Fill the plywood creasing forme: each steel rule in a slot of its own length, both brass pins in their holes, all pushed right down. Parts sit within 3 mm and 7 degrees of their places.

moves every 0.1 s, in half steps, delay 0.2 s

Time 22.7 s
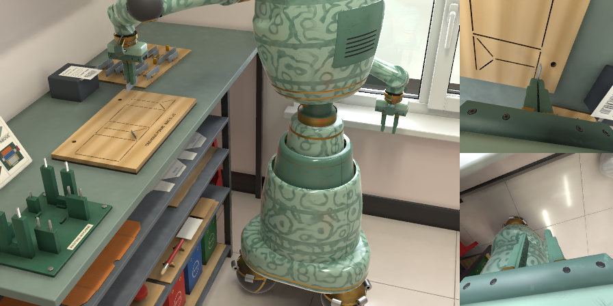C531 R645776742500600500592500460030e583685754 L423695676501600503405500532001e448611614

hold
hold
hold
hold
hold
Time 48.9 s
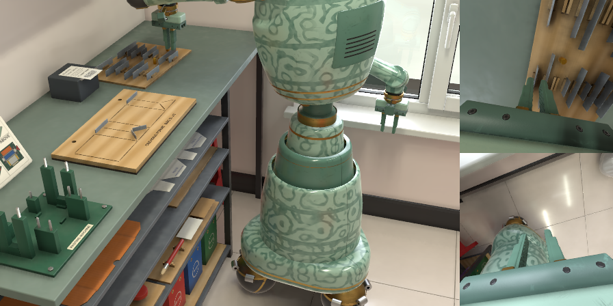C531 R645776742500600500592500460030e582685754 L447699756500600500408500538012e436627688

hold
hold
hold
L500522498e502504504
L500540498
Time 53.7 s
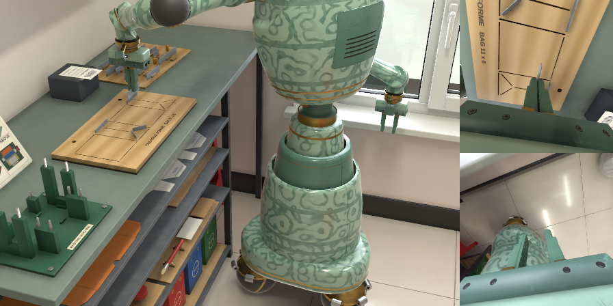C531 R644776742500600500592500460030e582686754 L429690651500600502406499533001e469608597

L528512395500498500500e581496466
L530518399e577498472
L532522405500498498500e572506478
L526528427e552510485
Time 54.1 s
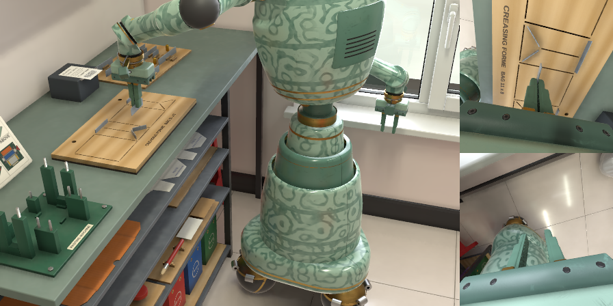C531 R645776742500600500592500460030e582685754 L434693632500600503405499532001e483607590

L519528454e528514493
L508518480
L502506494
hold
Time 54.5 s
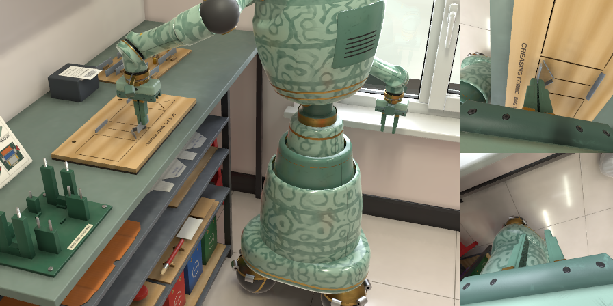C531 R645776742500600500592500460030e582685754 L439698619501600503405500531001e494609587

hold
L500502500
L500506500
L500510500
L500510500
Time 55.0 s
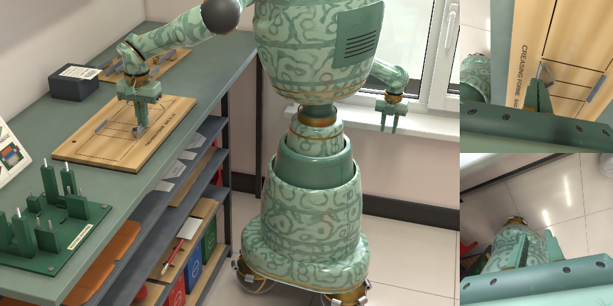C531 R645776742500600500592500460030e582685754 L439699618501600503405500531001e495610587

L498510500498500500500
L500512500
L500512500
L500510500
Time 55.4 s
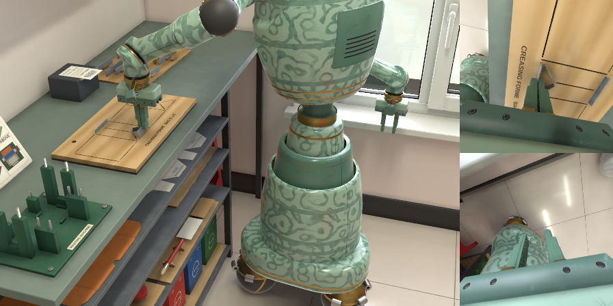C531 R645776742500600500592500460030e582685754 L439701618501600502405501532001e493611587

L500510500498500500500
L500512500496500502500
L500512500496500502500
L500510500
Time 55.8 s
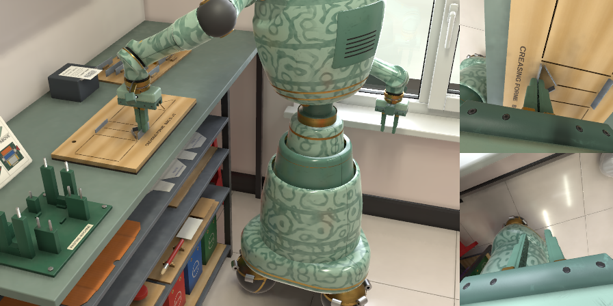C531 R645776742500600500592500460030e582685754 L439704619501600501405501531001e492612588

L500510500e500510500
L500506500
hold
L500500500
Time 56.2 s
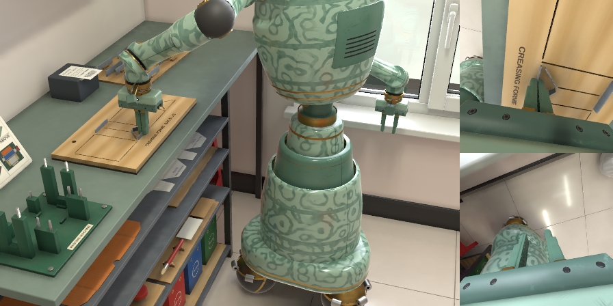C531 R645776742500600500592500460030e582686754 L439706619500600500405500531001e492613588

hold
hold
hold
hold
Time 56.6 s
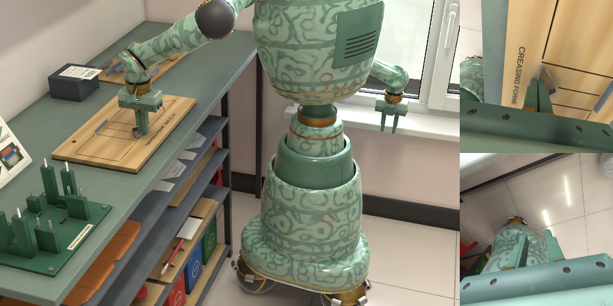C531 R645776742500600500592500460030e582686754 L439706619500600500405500531001e492613588

hold
L500500500500500500511
hold
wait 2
L502492500
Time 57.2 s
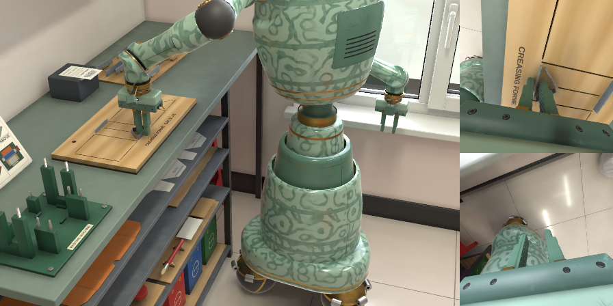C531 R644776742500600500592500460030e582686754 L439706619500600500405500531012e492613588

L502474500
L494458514
L481454548
L470458581500502500500e442486517
L466470599e425498526
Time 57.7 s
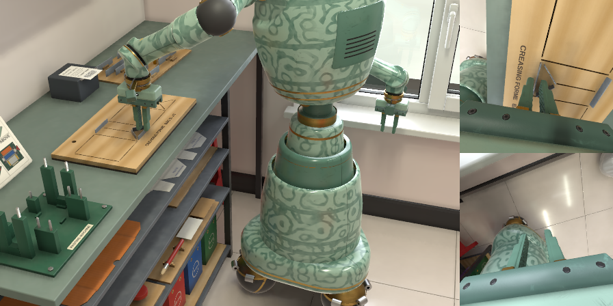C531 R645776742500600500592500460030e582686754 L438700621500600500405500531012e490608588

L468482603500502500500e419506532
L472488607e415510540
L476490607500502500500e417508544
L481494608e417512552
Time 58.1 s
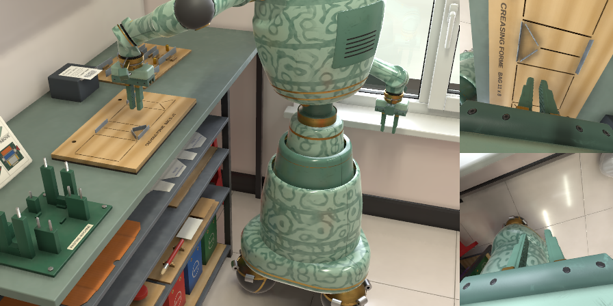C531 R645776742500600500592500460030e582686754 L431694641500600499406500533012e473609595

L485496610502502500500e419518560
L489498610502504500500
L495498610
L501500610
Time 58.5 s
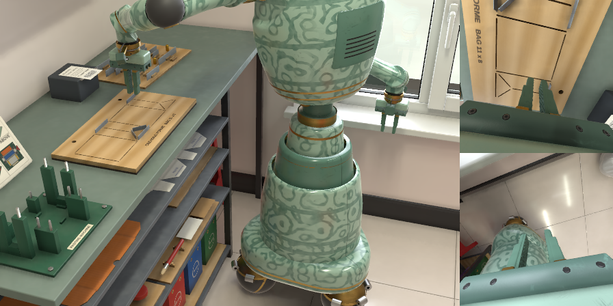C531 R644776742500600500592500460030e582686754 L427693664500600499406501534012e456612607

L505500608500502500500
L509500608
L513502610502502502500
L519506610502502502500
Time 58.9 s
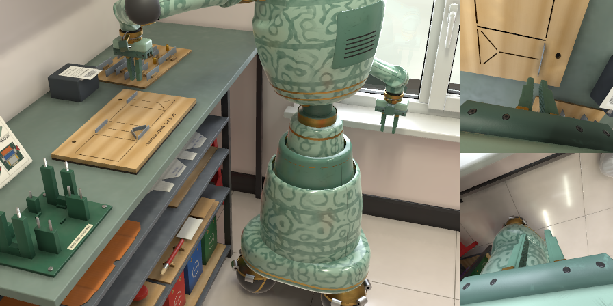C531 R644776742500600500592500460030e582686754 L426693687501600499407501536012e442616623

L523510608e462514597
L524514605500504500500e468512603
L524518595e478514593
L522526568e488516568
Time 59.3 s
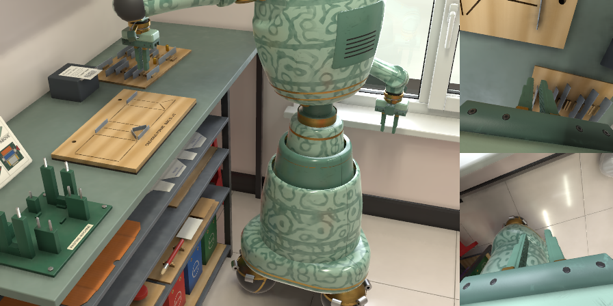C531 R644775742500600500592500461030e582685754 L430695710500600500407500537012e434619644

L515524540502500500500
L506514516
hold
hold
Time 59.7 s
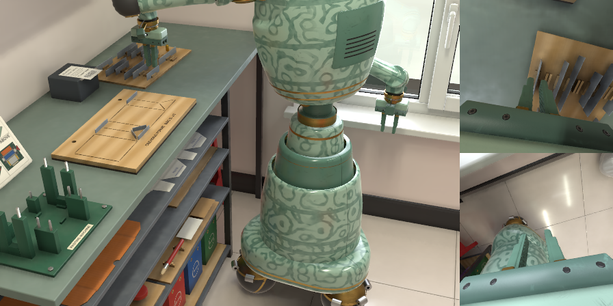C531 R644776742500600500592500460030e582686754 L433700723500600499407500538012e432622655

hold
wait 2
L498498498
hold
hold
